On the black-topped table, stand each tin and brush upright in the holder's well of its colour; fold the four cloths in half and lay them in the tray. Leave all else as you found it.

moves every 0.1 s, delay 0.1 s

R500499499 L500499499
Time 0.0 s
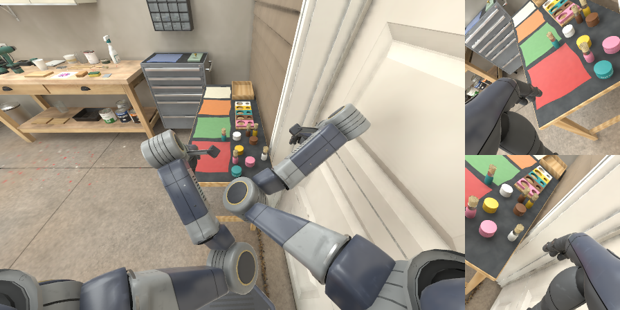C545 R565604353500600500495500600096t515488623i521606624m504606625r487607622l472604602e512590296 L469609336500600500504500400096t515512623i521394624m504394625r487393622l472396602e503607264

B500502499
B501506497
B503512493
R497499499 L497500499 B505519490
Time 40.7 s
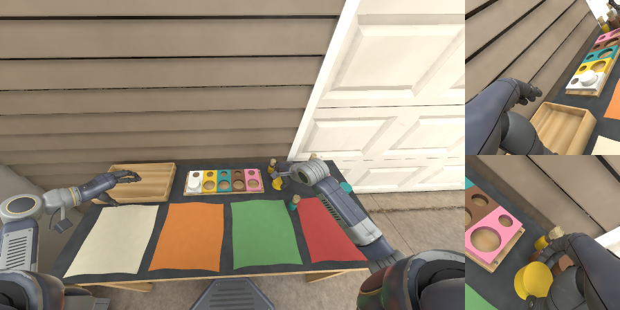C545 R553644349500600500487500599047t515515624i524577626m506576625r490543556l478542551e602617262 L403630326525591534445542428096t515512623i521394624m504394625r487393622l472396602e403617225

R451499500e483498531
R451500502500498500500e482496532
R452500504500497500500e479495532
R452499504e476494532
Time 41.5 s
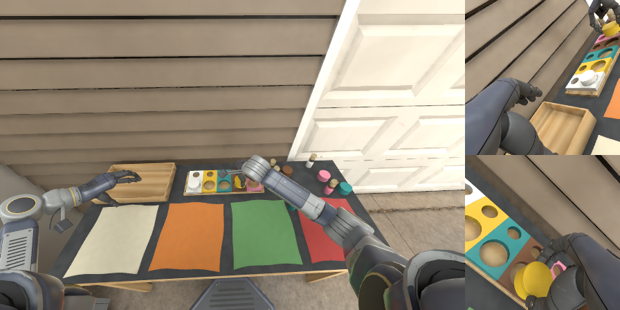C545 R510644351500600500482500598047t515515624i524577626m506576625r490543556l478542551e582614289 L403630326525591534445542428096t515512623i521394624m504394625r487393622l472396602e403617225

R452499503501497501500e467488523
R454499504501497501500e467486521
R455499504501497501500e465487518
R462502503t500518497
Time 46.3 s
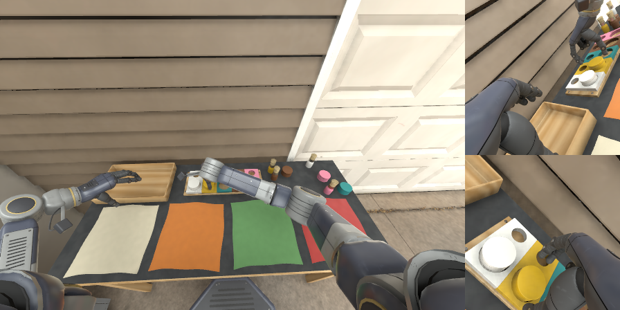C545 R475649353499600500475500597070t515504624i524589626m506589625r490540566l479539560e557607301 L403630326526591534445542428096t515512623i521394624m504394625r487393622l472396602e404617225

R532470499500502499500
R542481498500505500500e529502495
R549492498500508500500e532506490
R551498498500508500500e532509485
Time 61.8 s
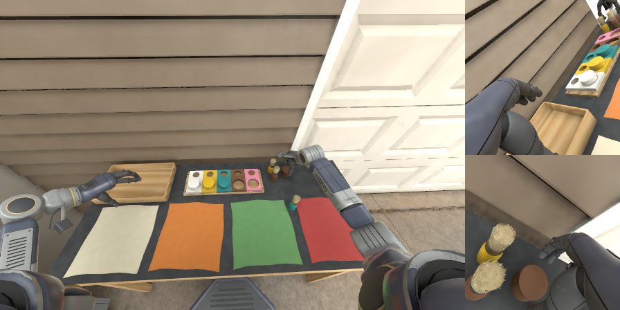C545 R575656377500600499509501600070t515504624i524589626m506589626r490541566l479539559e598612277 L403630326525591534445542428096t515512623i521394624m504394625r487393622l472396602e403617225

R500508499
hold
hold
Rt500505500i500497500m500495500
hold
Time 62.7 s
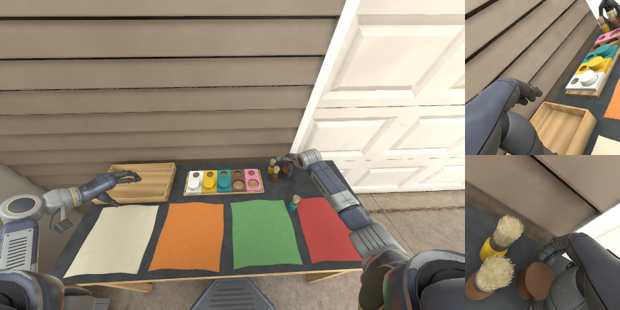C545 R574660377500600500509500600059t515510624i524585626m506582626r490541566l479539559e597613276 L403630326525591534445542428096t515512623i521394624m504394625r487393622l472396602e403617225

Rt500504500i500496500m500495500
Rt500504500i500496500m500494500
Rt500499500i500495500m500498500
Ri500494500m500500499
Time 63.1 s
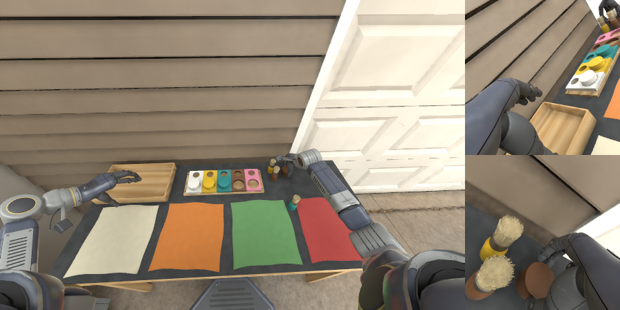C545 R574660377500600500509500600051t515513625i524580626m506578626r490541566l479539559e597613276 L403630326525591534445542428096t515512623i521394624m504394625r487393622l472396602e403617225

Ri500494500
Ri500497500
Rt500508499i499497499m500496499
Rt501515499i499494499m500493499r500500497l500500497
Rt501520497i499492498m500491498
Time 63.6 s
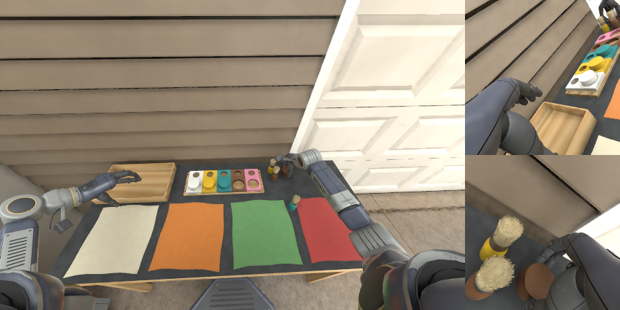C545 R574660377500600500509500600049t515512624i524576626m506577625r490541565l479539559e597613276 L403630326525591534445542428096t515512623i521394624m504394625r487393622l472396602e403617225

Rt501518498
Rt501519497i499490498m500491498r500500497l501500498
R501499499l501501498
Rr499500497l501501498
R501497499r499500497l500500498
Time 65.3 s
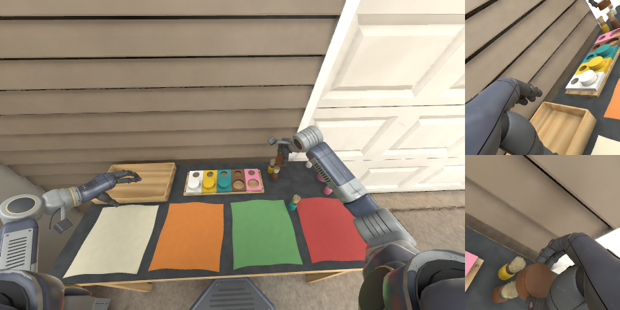C545 R555631370500600500505500600047t515514624i524575625m506576625r490543556l478542551e598606285 L403630326525591534445542428096t515512623i521394624m504394625r487393622l472396602e403617225

R452506484499495500500e484505510
R452510484499495501500e483506509
R454515484500495501500e482507507
R456518485500495500500e481508506
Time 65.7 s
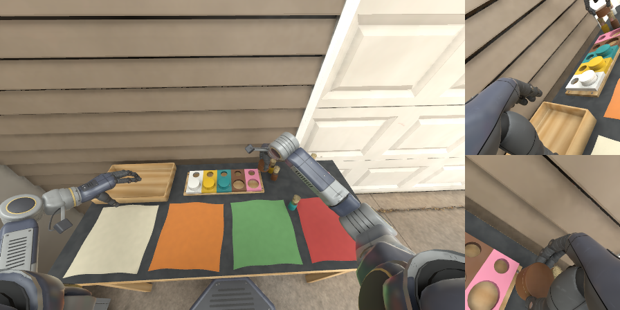C545 R536634364500600500498500600047t515514624i524575625m506576625r490543556l478542551e592608288 L403630326525591534445542428096t515512623i521394624m504394625r487393622l472396602e403617225

R457520486500495500500e480507506
R460520486500495501500e481507505
R467520488500496501500e484507502
R477520491500498500500e487506500
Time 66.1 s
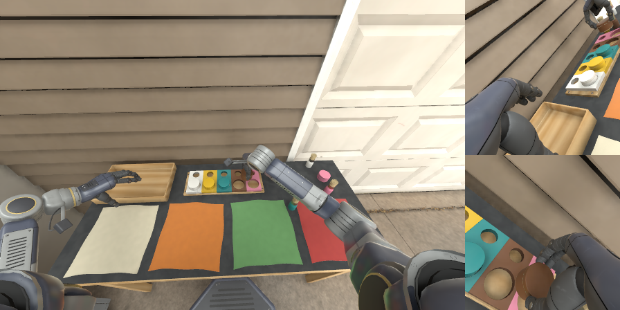C545 R517642358500600500490500600047t515514624i524575625m506576625r490543556l478542551e584611290 L403630326525591534445542428096t515512623i521394624m504394625r487393622l472396602e403617225

R488517495501499500500e493505498
R497514498
R501508499
hold
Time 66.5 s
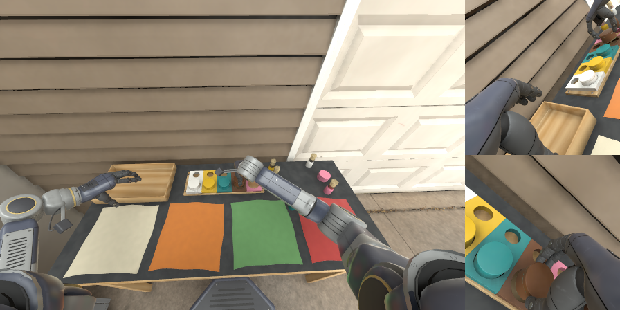C545 R510650355500600500488500599047t515514624i524575625m506576625r490543556l478542551e581614289 L403630326526591534445542428096t515512623i521394624m504394625r487393622l472396602e403617225

hold
hold
R501500499
R501503499
R500504499
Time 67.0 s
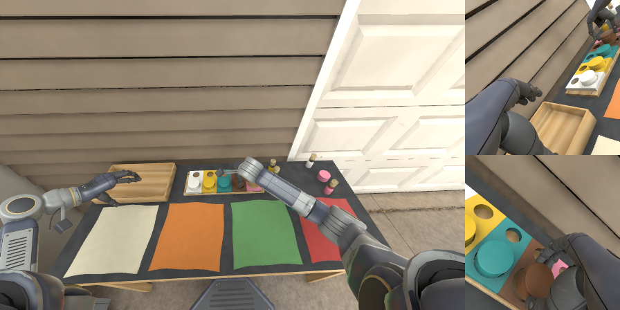C545 R511651355500600500488500599047t515514624i524575625m506576625r490543556l478542551e581614289 L403630326526591534445542428096t515512623i521394624m504394625r487393622l472396602e403617225

R500504499
R501503499
R501503499
R501504499
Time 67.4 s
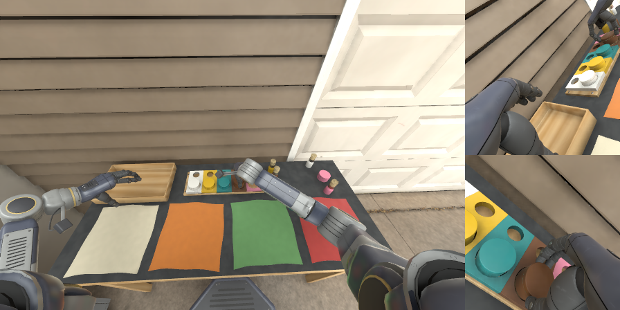C545 R510653355500600500488500599047t515514624i524575625m506576625r490543556l478542551e580615288 L403630326526591534445542428096t515512623i521394624m504394625r487393622l472396602e403617225

R501504499
R501503499
R501503499
R501504499
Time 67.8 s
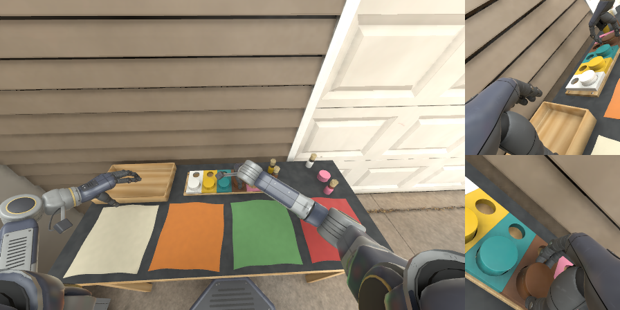C545 R510655355500600500488500599047t515514624i524575625m506576625r490543556l478542551e580616287 L403630326526591534445542428096t515512623i521394624m504394625r487393622l472396602e403617225

R501504499
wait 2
R501501499t502513498i499493499m500493498
Rt500504500i500498500m500498500
Rt500499500i500501500m500501500
Rt500498500i500502500m500503500
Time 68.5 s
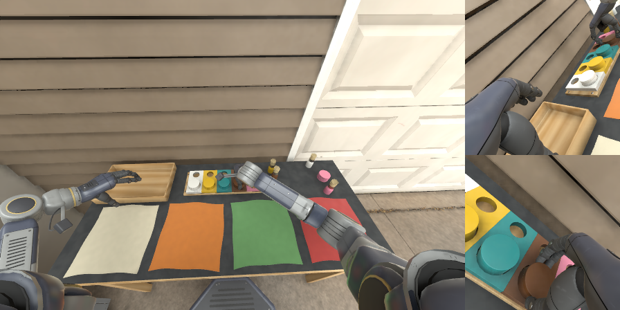C545 R510657356500600500488500599049t515513624i524576625m506577625r490543556l478542551e580616287 L403630326526591534445542428096t515512623i521394624m504394625r487393622l472396602e403617225

Rt500497500i500504500m500504500
Rt500496500i500505500m500505500r500500501
Rt500492500i500511500m500509500r500497503l500499501
Rt500495500r500498506l501498505
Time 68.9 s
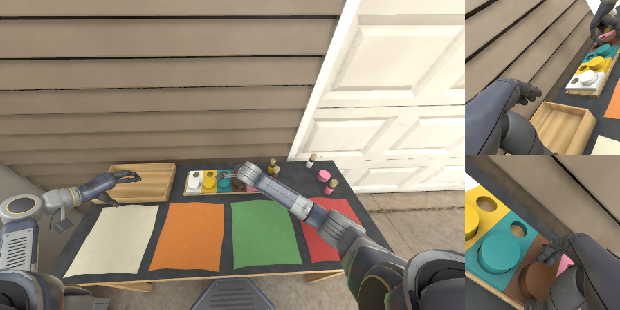C545 R510657355500600500488500599057t515509624i524581625m507582625r490542556l478542551e580616287 L403630326526591534445542428096t515512623i521394624m504394625r487393622l472396602e403617225

Ri499506500r500499504l500498504
Rr500500503l501498506
Rr500501504
Rl501500504
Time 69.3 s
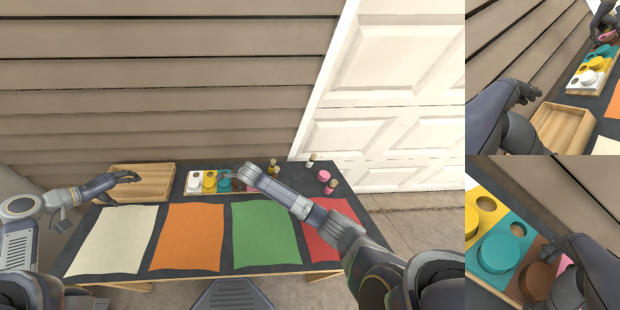C545 R510657355500600500488500599069t515505624i523589625m507588625r490540562l479539557e580616287 L403630326526591534445542428096t515512623i521394624m504394625r487393622l472396602e403617225

Rl500500502
Rr500500502
hold
R501497500t500499500i500501500m500502500r500499501
R501490500
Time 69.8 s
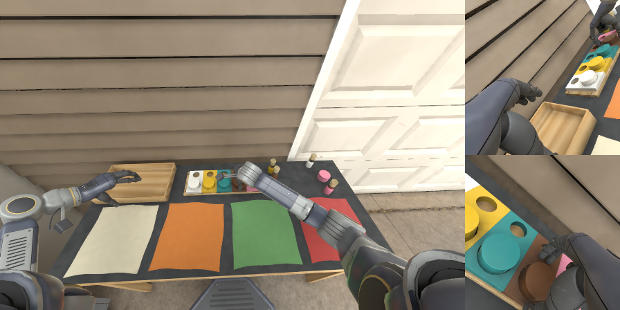C545 R510657355500600500488500599069t515505624i523589625m507588625r490541566l479539559e580616287 L403630326526591534445542428096t515512623i521394624m504394625r487393622l472396602e403617225

R501481499
R501471498
R504464499e504486513
R517465501500501500500e511486509
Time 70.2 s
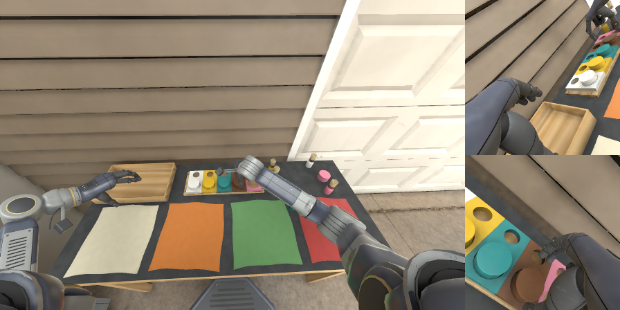C545 R511647355500600500488500599071t515504624i523589626m507590625r490540566l479539559e580614289 L403630326526591534445542428096t515512623i521394624m504394625r487393622l472396602e403617225

R531470503500504500500
R542481504500507500500
R549492505500510500500
R552498505499511500500e520502483
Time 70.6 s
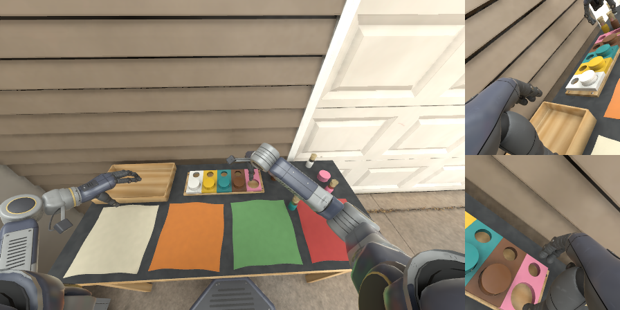C545 R525637357500600500496500600071t515504624i523589626m507590625r490540566l479539559e587611289 L403630326526591534445542428096t515512623i521394624m504394625r487393622l472396602e403617225

R552500505499510500500e520500483
R552500506500509500500e518501482
R552500505500509500500e516502482
R552499505500509500500e514500484
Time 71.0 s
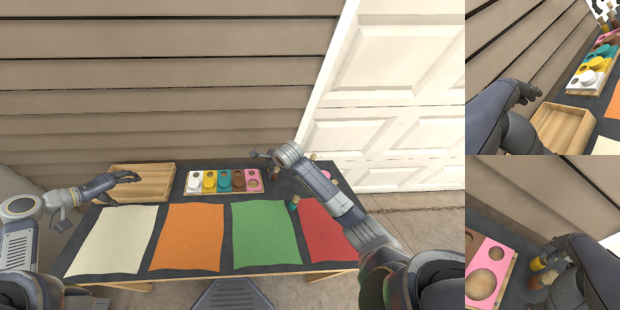C545 R547637360499600500511500599071t515504624i523589626m507590625r490540566l479539559e595612281 L403630326526591534445542428096t515512623i521394624m504394625r487393622l472396602e403617225

R552499506500509499500e513499486
R552499506500509499500e512498488
R552500505500509500500e511497489
R552499505500509500500e510496490
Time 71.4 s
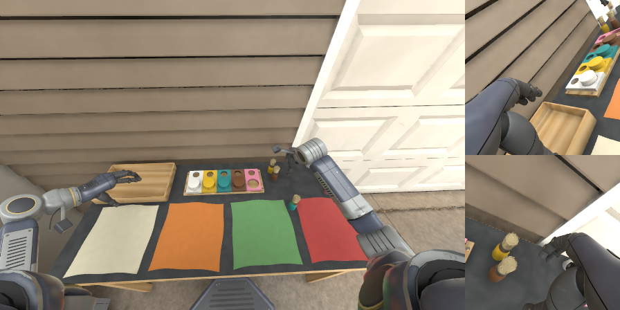C545 R570636363500600500525500597071t515504624i523589626m507590625r490540566l479539559e601612274 L403630326526591534445542428096t515512623i521394624m504394625r487393622l472396602e403617225

R552499505501509500500e510495492
R552500505501509500500e510495494
R551500505500509499500e509493497
R551499505500510499500e508492499
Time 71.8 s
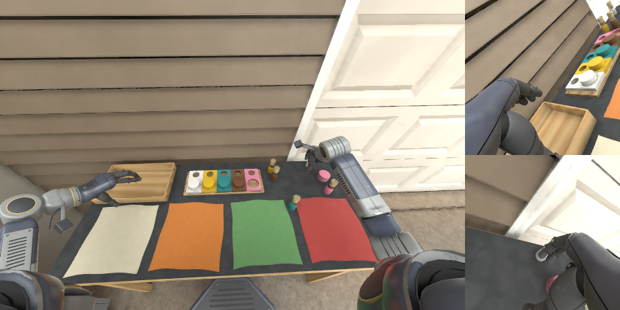C545 R593637366499600500538500593071t515504624i523589626m507590625r490540566l479539559e605610270 L403630326525591534445542428096t515512623i521394624m504394625r487393622l472396602e403617225

R551499505500510500500e507491500
R549503505500509500500e506492501
R545510505501509500500e504495502
R530526502e498503499
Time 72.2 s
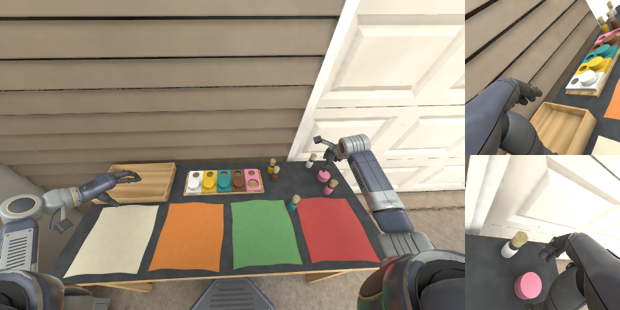C545 R614638369500600499550501586071t515504624i523589626m507590625r490540566l479539559e608606270 L403630326525591534445542428096t515512623i521394624m504394625r487393622l472396602e403617225

R515538501500502499500e493510496
R504540500e491512496
R500534499e492511497
R499525499e494507498
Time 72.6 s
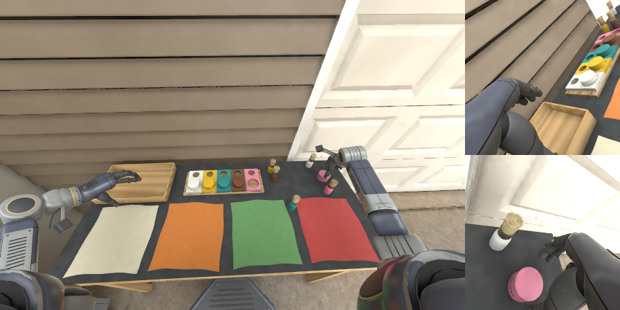C545 R621653370500600499554501584071t515504624i523590625m507590625r490540566l479539559e607609269 L403630326525591534445542428096t515512623i521394624m504394625r487393622l472396602e403617225

R499517499
R499508499
R500502499
hold
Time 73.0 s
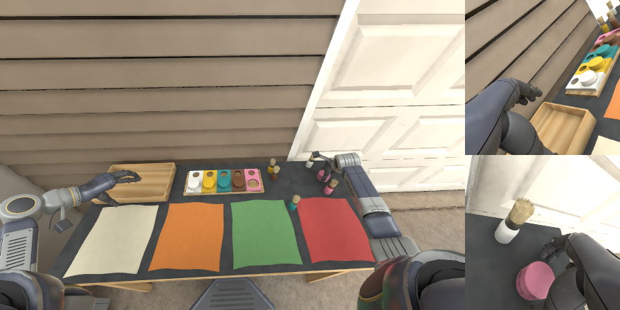C545 R620660370500600499554500584071t515504624i523590625m507590625r490540566l479539559e605611269 L403630326525591534445542428096t515512623i521394624m504394625r487393622l472396602e403617225

hold
Rt500506500i500496500m500495500
hold
Ri500496500m500495500
Rt500505500i500495500m500495500
Rt500505500m500495500
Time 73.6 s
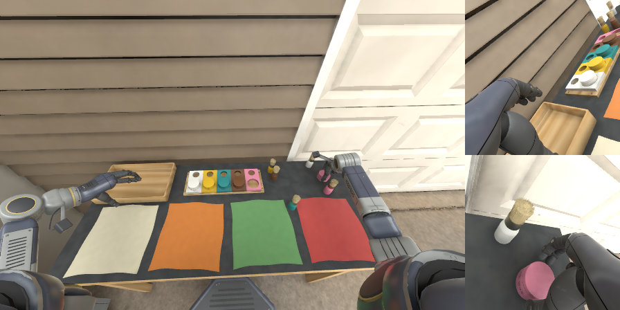C545 R621660370500600499554500584061t515509624i523586625m507585625r490540566l479539559e605611269 L403630326525591534445542428096t515512623i521394624m504394625r487393622l472396602e403617225

Ri500495500m500495500
Rt500504500i500495500m500495500
Rt500499500i500495500m500495500
Ri500495500m500500501
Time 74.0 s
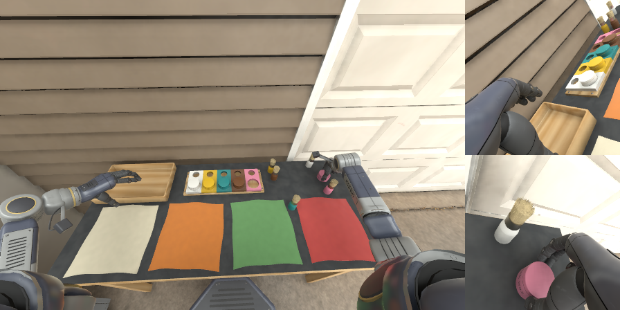C545 R621659370500600499554500584052t515513624i523580626m507579625r490540566l479539559e605611269 L403630326525591534445542428096t515512623i521394624m504394625r487393622l472396602e403617225

Ri500495500m500501500
Rt500502500i500499500m500499500
Rt500510499i500498499m500495499r500500499l500500499
Rt501517498i500495499m500492498r500500497l501500497
Rt501519498i499492499m500492498
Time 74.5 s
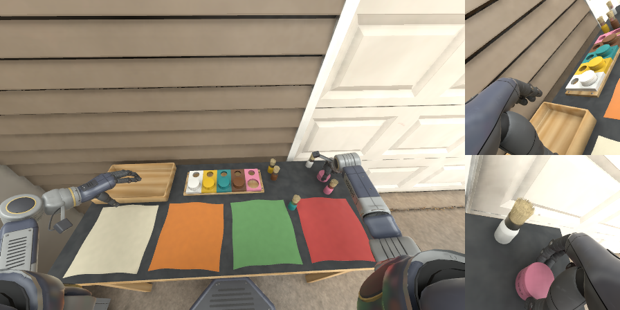C545 R621659370500600499554500584049t515513624i524577625m507577625r490540565l478539559e605611269 L403630326525591534445542428096t515512623i521394624m504394625r487393622l472396602e403617225

Rt501517498r500500497l501501497
Rt501518498i499490499m499490498r500500497l501501497
hold
Rt501518497r500500497l500500498
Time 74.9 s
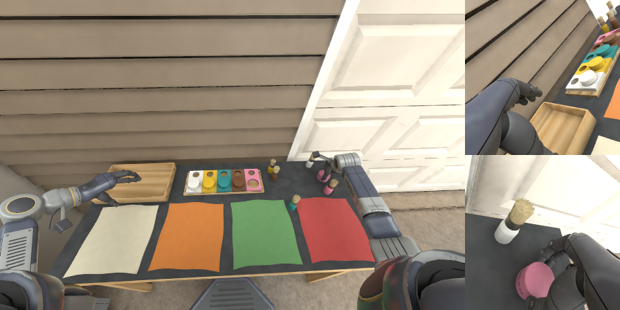C545 R621659370500600500554500584047t515514624i524576626m506577625r491540561l479540555e605611269 L403630326525591534445542428096t515512623i521394624m504394625r487393622l472396602e403617225

hold
R500498499m500491498r499500497l500500498
R500490499
R500481499
R500472499r500501499l500501499
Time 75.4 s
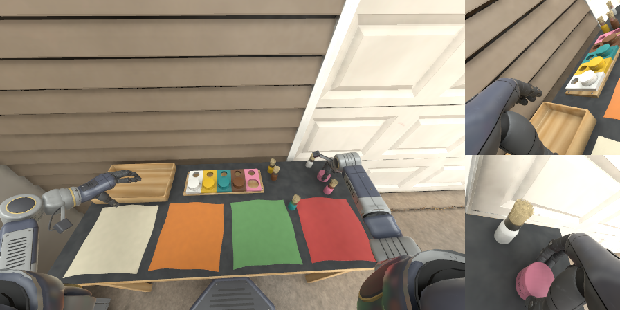C545 R620658370500600499553500584047t515514624i524576626m506577625r490540558l479540552e605611269 L403630326525591534445542428096t515512623i521394624m504394625r487393622l472396602e403617225

R500465499
R500457499e511485505
R497454498r500501499l500501499e511483505
R487460495500498500500e507488504
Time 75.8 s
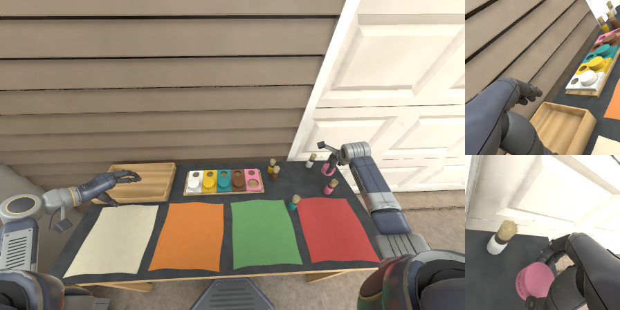C545 R620641370500600500554500584047t515514624i524576626m506577625r490541557l478541551e609605270 L403630326525591534445542428096t515512623i521394624m504394625r487393622l472396602e403617225

R474471493500496500500e503496502
R463485491500494500500r500502499e498503500
R455496491500491500500e494507499
R451501491500490501500e493509499
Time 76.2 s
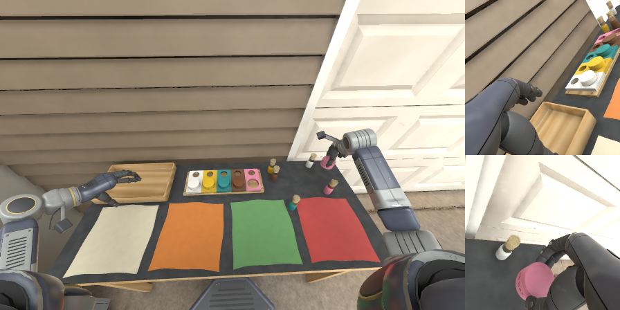C545 R610631367500600500549500587047t515514624i524576626m506577625r490542556l478542551e610605270 L403630326525591534445542428096t515512623i521394624m504394625r487393622l472396602e403617225

R451501491500490501500e492508501
R451501491499490500500e492507503
R452500491500491500500e491506505
R451501490500491500500e491506506
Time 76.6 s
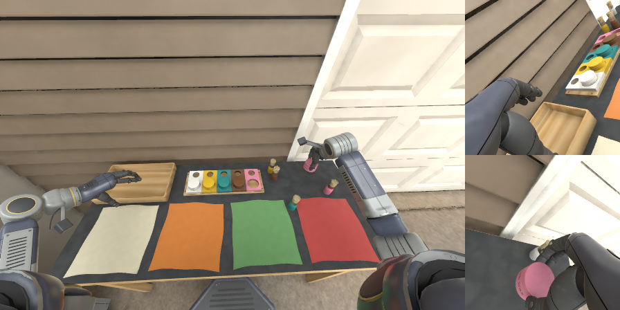C545 R589631364500600500535500594047t515514624i524576626m506577625r490543556l478542551e606609270 L403630326525591534445542428096t515512623i521394624m504394625r487393622l472396602e403617225

R451500491500490500500e491504508
R451501491500490501500e490504510
R451501491499490501500e490503512
R452500491500490500500e489501514
